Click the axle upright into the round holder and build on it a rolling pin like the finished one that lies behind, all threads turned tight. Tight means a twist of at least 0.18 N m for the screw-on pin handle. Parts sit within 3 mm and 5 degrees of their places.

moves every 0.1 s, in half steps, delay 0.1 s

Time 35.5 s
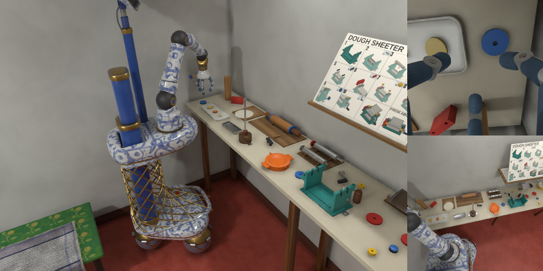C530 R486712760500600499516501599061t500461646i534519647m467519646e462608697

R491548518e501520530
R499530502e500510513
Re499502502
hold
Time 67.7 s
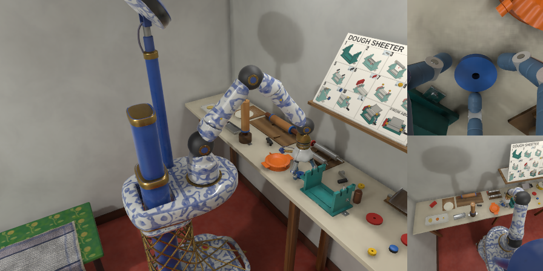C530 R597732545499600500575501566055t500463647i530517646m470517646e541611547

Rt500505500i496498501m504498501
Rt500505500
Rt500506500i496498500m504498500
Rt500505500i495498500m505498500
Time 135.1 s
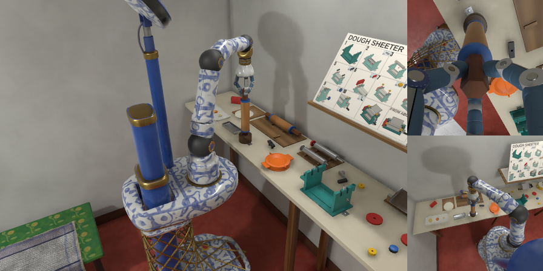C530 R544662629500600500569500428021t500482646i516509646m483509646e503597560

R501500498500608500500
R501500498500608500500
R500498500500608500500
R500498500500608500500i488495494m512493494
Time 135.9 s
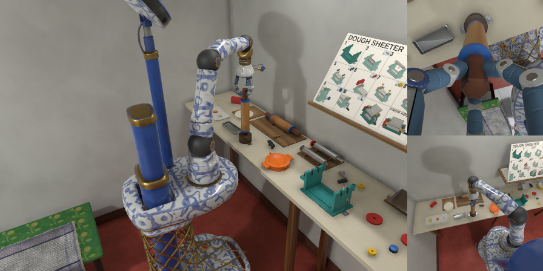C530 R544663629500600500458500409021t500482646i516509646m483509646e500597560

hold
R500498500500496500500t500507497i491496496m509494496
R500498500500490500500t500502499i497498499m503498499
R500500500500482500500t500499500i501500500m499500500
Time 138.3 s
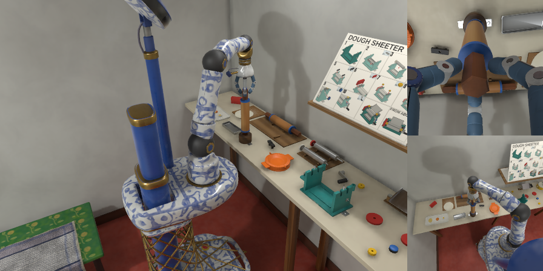C530 R544663629500600500483500598034t500475647i522513646m478512646e507597557

R501500498500396500500
R500498500500394500500
R500498500500396500500
R500500500501396498500
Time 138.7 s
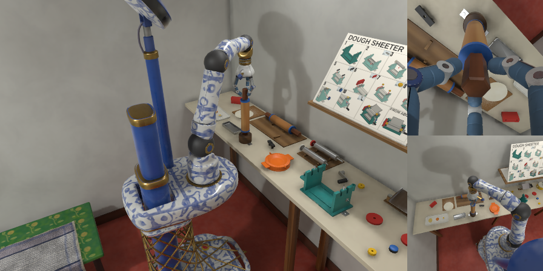C530 R544662630500600500418500557034t500475647i522513646m478512646e508597556

R500500500501394498500
R501500498500394500500
R500500500500396500500
R498500499501396498500
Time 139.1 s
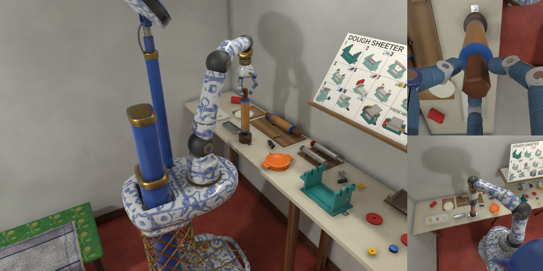C530 R544663630500600500402500481034t500475647i522513646m478512646e510597555

R498498499501402498500
R500498500498438499500
hold
R500500500500498500500
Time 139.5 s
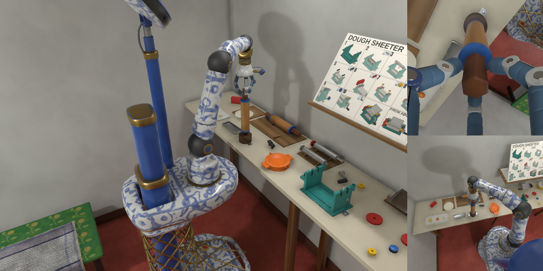C530 R544662630500600499416500446034t500475647i522513646m478512646e511598555

R501500498
Rt500503500i498499500m502499500
R500500500500504500500t500505500i496498500m504498500
R500500500500510500500t500505500i496498500m504498500
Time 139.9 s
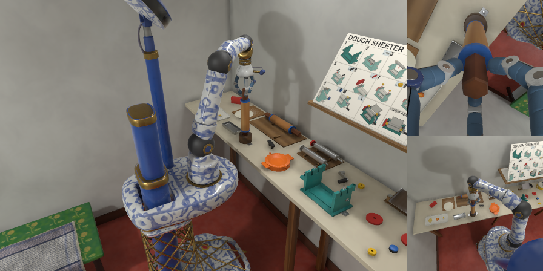C530 R544662629500600500415500447030t500478647i521512647m479511646e511598555

R500500500500518500500t500505500i496498500m504498500
R500500500500528500500t500501500i499500500m501500500
R500500500500558500500t500504498i494497497m506497497
R498500499500588500500t500508496i489494494m511494494
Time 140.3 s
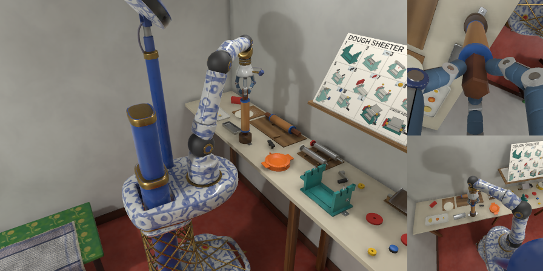C530 R544663629500600500404500471025t500481647i518511646m482511647e511597555

R500498500500602500500t500510495i487492493m513492493
R500498500502604501500i488494495
R500498500502604501500
R500498500500606500500i488495495m510492495
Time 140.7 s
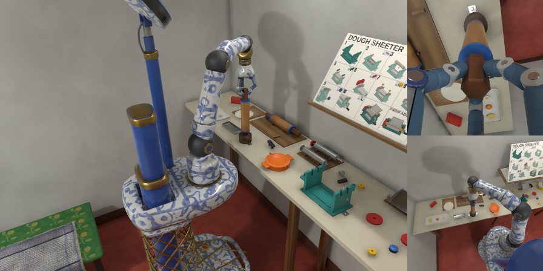C530 R544663629500600500412500547021t500482646i517509646m484510645e509597556

R500498500499606502500
R500498500500604500500
R500498500500604500500
R500498500502604501500
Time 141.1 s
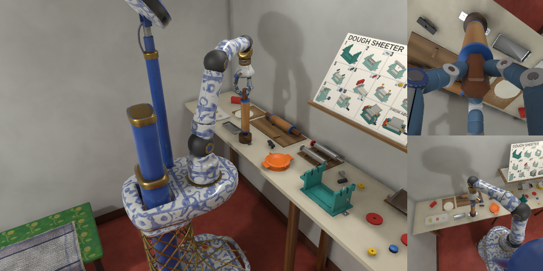C530 R544663629500600500472500596021t500482646i517509646m484510646e507597557

R502498501502604501500
R500498500500606500500
R500498500499606502500
R500498500499604502500
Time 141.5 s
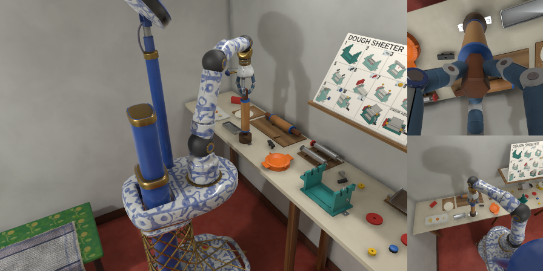C530 R544663629500600500549500587021t500482646i517509646m484510646e506597557

R500498500500604500500
R503498499500604500500m509492494
R503498499500604500500
R500498500500606500500
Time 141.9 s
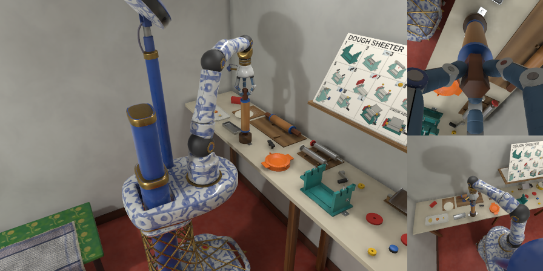C530 R544663629500600500598500517021t500481646i516508645m484509645e505597558

R500498500500606500500
R501498498500604500500
R501498498500604500500
R500498500500604500500
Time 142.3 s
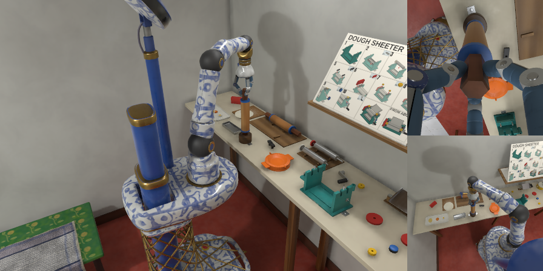C530 R544663629500600500587500450021t500481646i516508645m483509645e503597559

R500498500500604500500
R501498498500606500500
R501498498500606500500
R500498500500604500500
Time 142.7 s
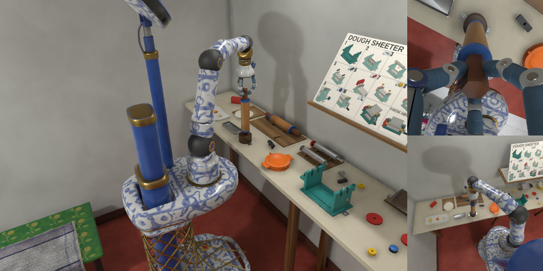C530 R544663629500600500516500401021t500481646i516509645m483509645e502597560

R500498500500604500500
R500498500500598500500
R500498500500562500500
hold
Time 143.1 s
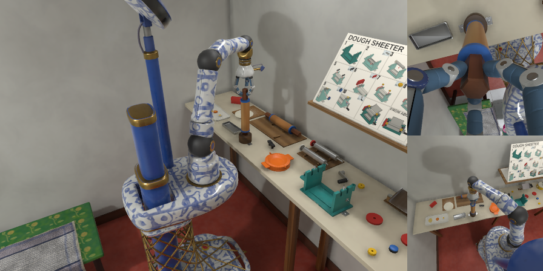C530 R544663629500600500461500408021t500482646i516509645m483509645e501597560

hold
hold
R500498500500496500500t500505498i495497498m505496498
R500498500500492500500t500499500i500499500m501500500
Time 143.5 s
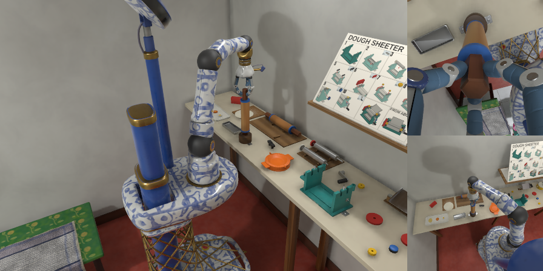C530 R544663629500600500461500408021t500481646i516509646m483509645e501597560

R500498500500484500500i501500500m499500500
R500498500500470500500t500498500i501501500m499501500
R501500498500440500500t500498500i502501500m498501500
R500500500500412500500t500497500m498502500
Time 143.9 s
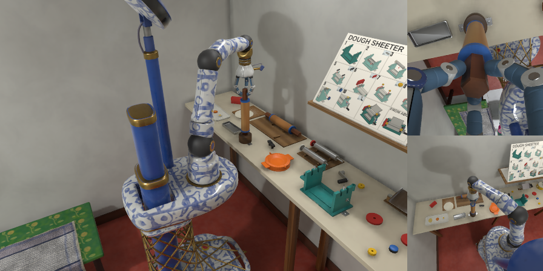C530 R544663629500600500487500401027t500479646i518511646m480510646e501597560

R500500500500400500500i502501499m498502499
R500500500500398500500
R501500498501396498500t500499500i502501500
R500498500501396498500t500499500m500500501
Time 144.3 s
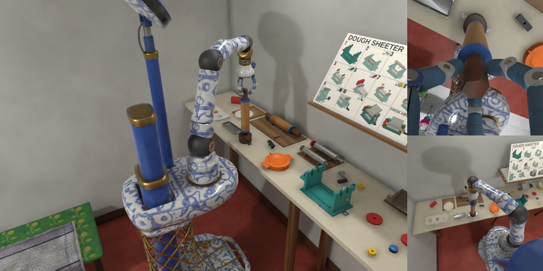C530 R544663629500600500559500419031t500477646i520512645m479512645e503597559

R500498500500398500500t500498500i502501501m500501501
R500500500500398500500m500501501
R500500500500396500500
R501500498500396500500
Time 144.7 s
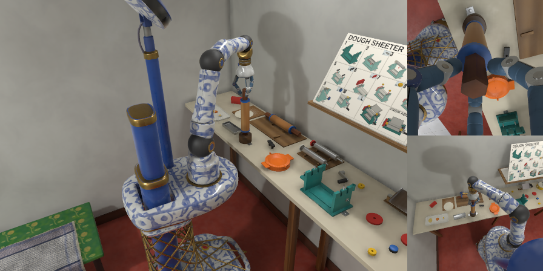C530 R544663629500600500600500495034t500475646i521512646m478513646e504597558

R501500498500398500500
R500500500500398500500
R500498500500396500500
R500500500500398500500e499500502
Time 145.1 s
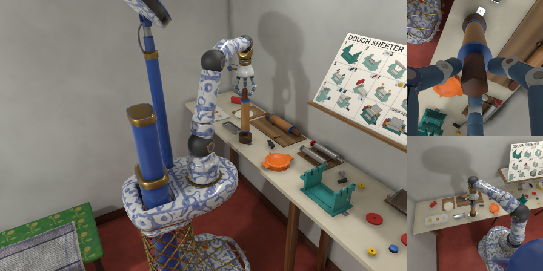C530 R544663629500600500581500559034t500475646i521512646m478513646e505597558

R500500500499398497500
R497500501499396497500
R500498500500396500500
R501500498500398500500
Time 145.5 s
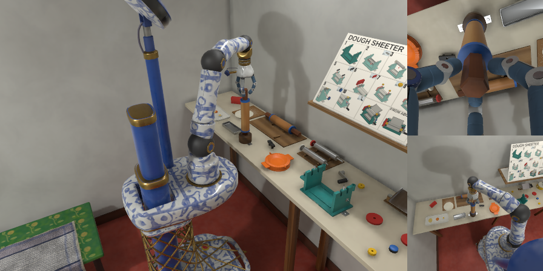C530 R544663629500600500516500599034t500475646i522512646m478513646e506597557

R501500498500398500500
R500500500500398500500
R500500500500398500500
R500500500498396499500
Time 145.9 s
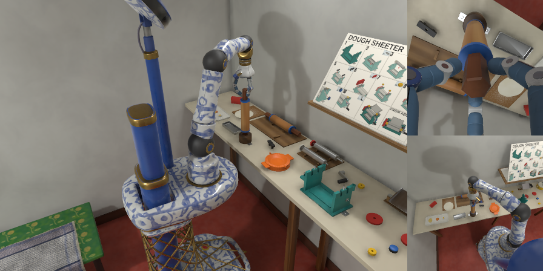C530 R544663629500600500442499582034t500475646i522512646m478513646e507597557

R500498500499396497500
R500498500501398498500
R501500498500398500500
R500500500500396500500
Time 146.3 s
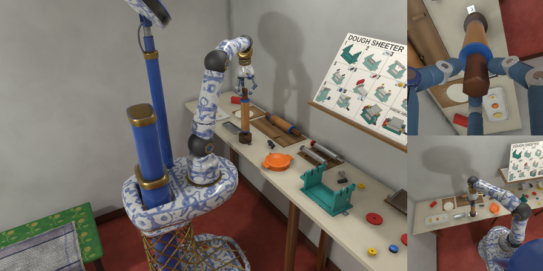C530 R544663629500600500400500508034t500475646i522512646m478513646e509597556

R500500500500396500500
R498498499500404500500
R500500500500440500500
hold
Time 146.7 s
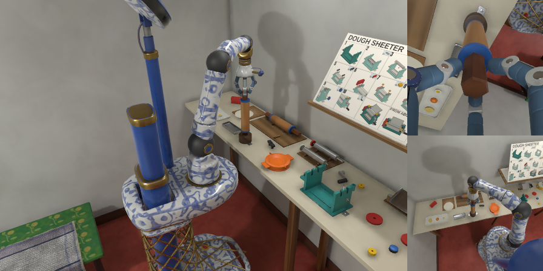C530 R544663629500600500411500454034t500475646i522512646m478513646e510597555

hold
R498498499500500500500
hold
R500500500t500502500i498499500m502499500
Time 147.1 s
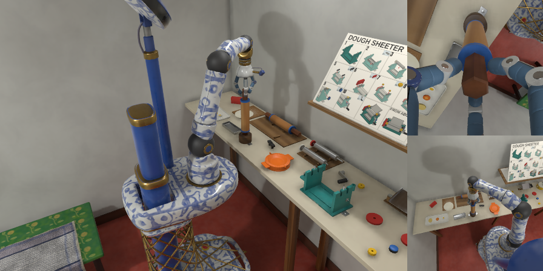C530 R544663629500600500412500453034t500475646i522512646m478513646e510597555

R500500500500504500500t500504500i496498500m504497500
R501500498500510500500
R501500498500518500500t500504500i496498500m504497500
R500500500500530500500t500504500i496498500m500500499
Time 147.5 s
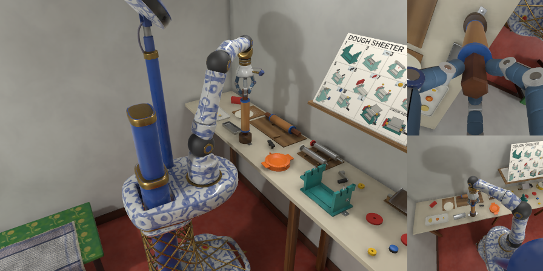C530 R544663629500600500407500463026t500479646i518511647m481511647e510597555

R500500500500558500500t500501500i500500501m500500499
R500500500500588500500t500507497i490494495m512493495
R500498500500602500500t500515492i479488487m522487488
R500498500500604500500t500521488i473484480m528483481
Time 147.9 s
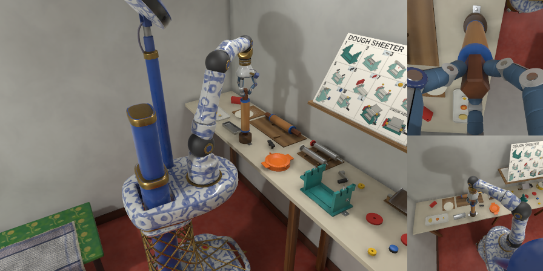C530 R544663629500600500404500527020t500482645i516508646m484510645e509597556

R500498500500604500500t500520489i473486481m526484482
R500498500500606500500i474487482
R500498500500606500500
R500498500502604501500m525484483
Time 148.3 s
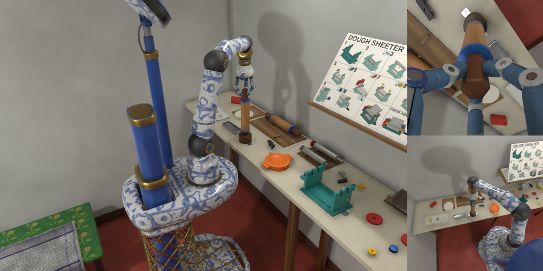C530 R544663629500600500452500588020t500482645i516508645m485510645e507597557

R501498498502604501500
R501498498499604502500
R500498500499604502500
R500498500500604500500
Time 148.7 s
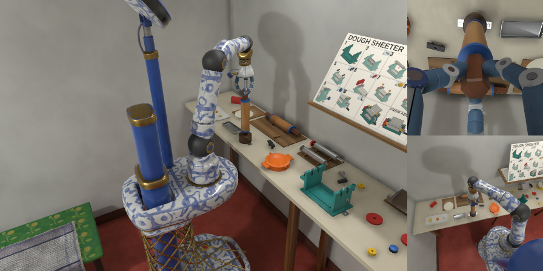C530 R544663629500600500519500598020t500482645i516508645m485510645e506597557

R500498500500606500500
R501498498500606500500
R501498498502604501500
R500498500502604501500i473488483m524483483
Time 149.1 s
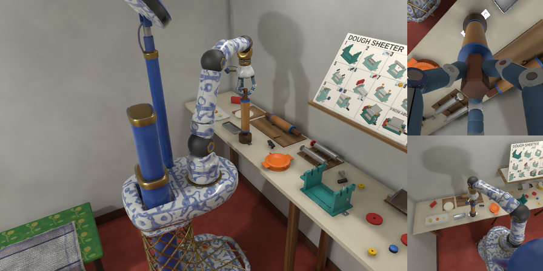C530 R544663629500600500588500547020t500482645i516508645m485509645e504597558

R500496500500606500500
R500496500500606500500
R501498498502604501500
R501498498502604501500
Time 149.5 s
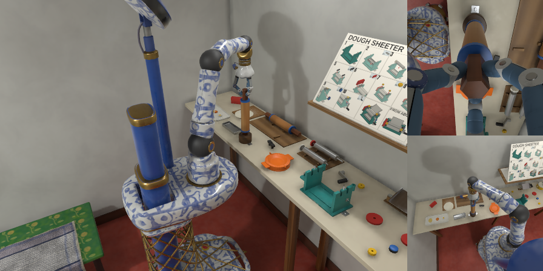C530 R544663629500600500598500480020t500482645i516508645m485509645e503597559

R500498500500604500500
R500498500500606500500
R500498500502606501500
R500498500502598501500t500514493i480492489m518486488
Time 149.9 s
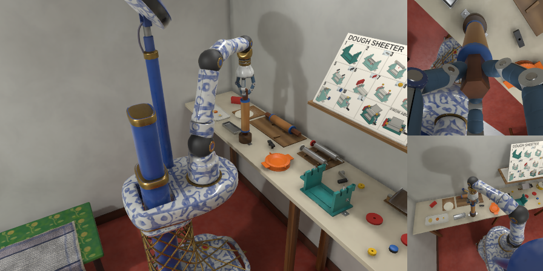C530 R544663629500600500554500416020t500482645i516508646m485509645e502597559

R500498500500560500500t500513494i481493490m516486489
R501498498500522500500t500515493i477492488m518484487
Rt500517491i474491485m521482485
R502498501t501520489i472490482m523481482
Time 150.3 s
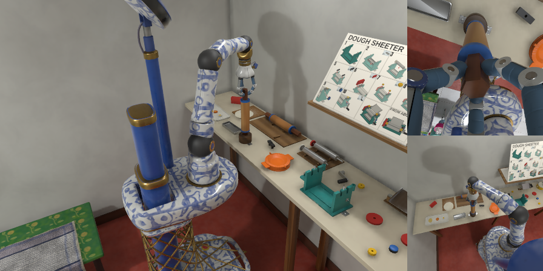C530 R544663629500600500530500405020t500482645i517507646m486510645e501597560

hold
R502498501500508500500
R500498500500546500500i472491482m522480482
R500498500500578500500
R503498499500558500500
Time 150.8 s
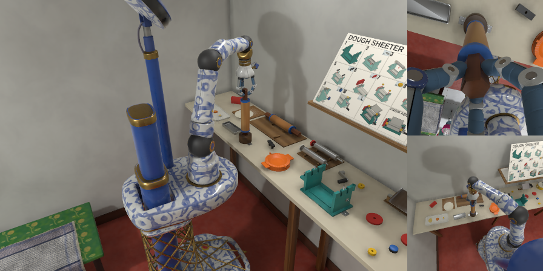C530 R544663629500600500500500400020t500482645i517507646m486510645e501597560

R503498499500522500500
Rt501520489i470493482m521478482
R503496499500502500500
R503498499500506500500
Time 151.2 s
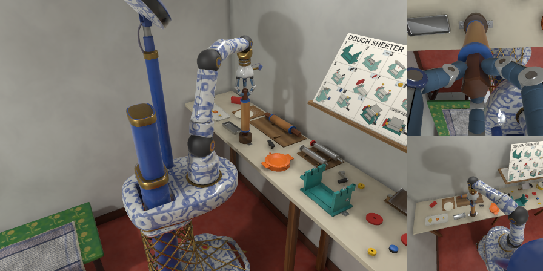C530 R544663629500600500491500400020t500482645i517506646m487511645e501597560

R503498499500530500500t501520489i470494482m520477482
R503496499500552500500
R503498499500540500500
Rt501520489i469495482m519476482
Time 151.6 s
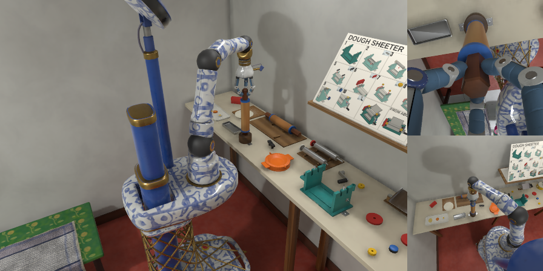C530 R544663629500600500468500405020t500482645i518506646m487511645e501597560

Rt501519490m519475482
Rt501519490m518474482
Rt501515493i476493487m517481487
Rt500505498i491499497m505493497
Rt500499500i500501500m499500500
R503498499500500500500t500499500i501501500m499500500
Rt500499500i501501500m499500500
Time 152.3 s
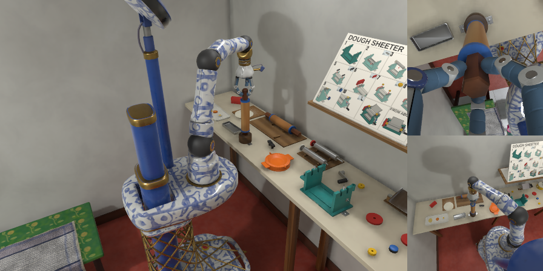C530 R544663629500600500465500406024t500480646i519506646m485513646e501597560

R500496500t500498499i502502499m499500499
R500492500t500494500i505504500m494502500
R500470500t500487500i510508500m486504500
R501446498500502500500t500485501i512510501m483506501
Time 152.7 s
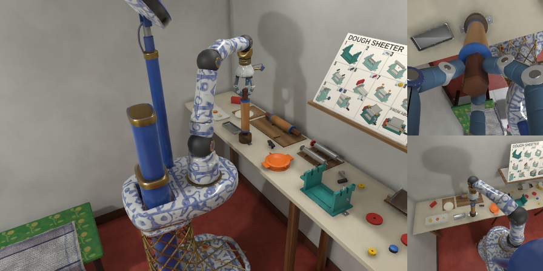C530 R544661629500600500465500406032t500475646i522509646m482514646e501597560

R499428497i509509501m488504501
R498420499
R500430500
R500448500
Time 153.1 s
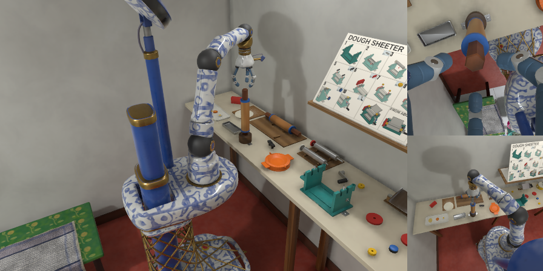C530 R544646629500600501464501407059t500462646i532518647m468519647e501597561

R500474500
R500492500
hold
hold
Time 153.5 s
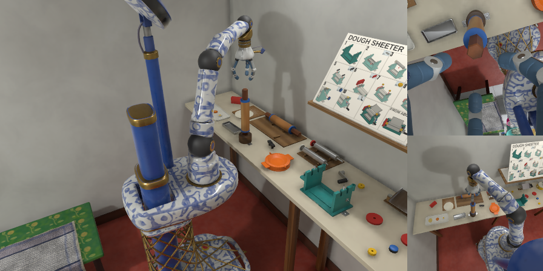C530 R544641629500600500464500407059t500462646i533519647m468519647e502598562

hold
hold
hold
R501502498
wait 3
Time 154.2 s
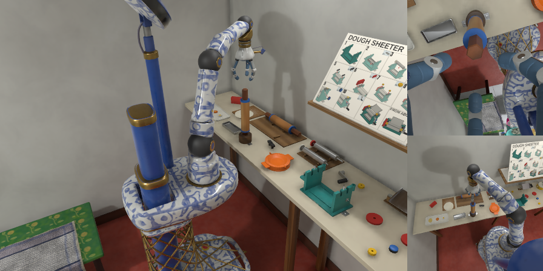C530 R544641629500600500464500407059t500462646i533519647m468519647e502598562

hold
hold
hold
hold
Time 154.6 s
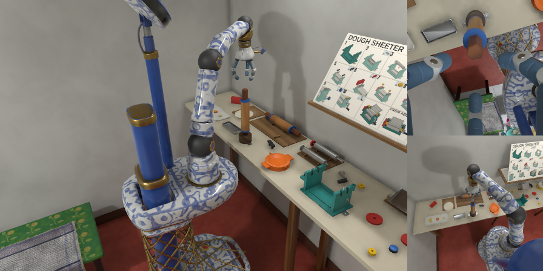C530 R544641629500600500464500407059t500462646i533519647m468519647e502598562

hold
hold
hold
hold
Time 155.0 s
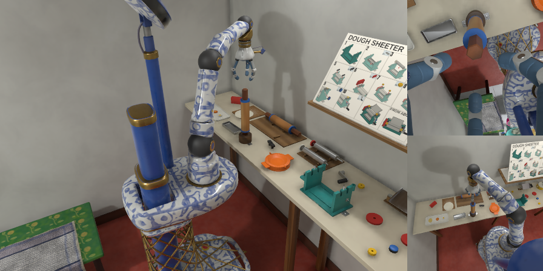C530 R544641629500600500464500407059t500462646i533519647m468519647e502598562

done
